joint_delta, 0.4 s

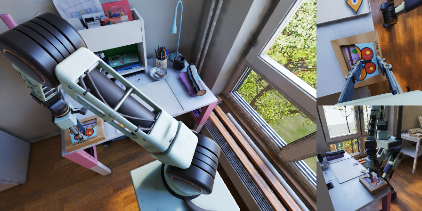R joints -43 49 -1 92 6 43 126, 407 362 62, -9 0 -100, -100 -4 9, 53. Torso joints 284. Base. Head -22 55. Camera -13 108 728, 53 -21 -82, -37 -93 0

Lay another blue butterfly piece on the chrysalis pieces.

R498500500501500500502515
